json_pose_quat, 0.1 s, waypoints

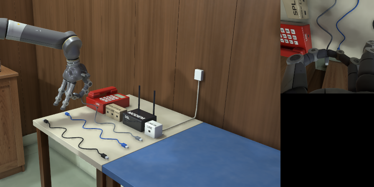R 697 178 883, 20 6 -98, -98 10 -19, 0, tips 0 -12 158, 30 114 166, 0 8 161, -30 114 166. Base. Camera -274 -1014 1409, 73 61 -31, 65 -76 3
{"arm": {"position": [0.697, 0.178, 0.883], "rotation": [0.093, -0.670, 0.735, -0.047], "gripper": 0.000, "thumb": [0.000, -0.012, 0.158], "index": [0.030, 0.114, 0.166], "middle": [0.000, 0.008, 0.161], "ring": [-0.030, 0.114, 0.166]}, "base": [0.000, 0.000, 0.000]}

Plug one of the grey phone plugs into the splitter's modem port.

{"arm": {"position": [0.697, 0.170, 0.887], "rotation": [0.138, -0.619, 0.771, -0.062], "thumb": [0.000, -0.009, 0.156], "index": [0.030, 0.120, 0.162], "middle": [0.000, 0.002, 0.157], "ring": [-0.030, 0.120, 0.162]}, "base": [0.001, 0.000, 0.000]}
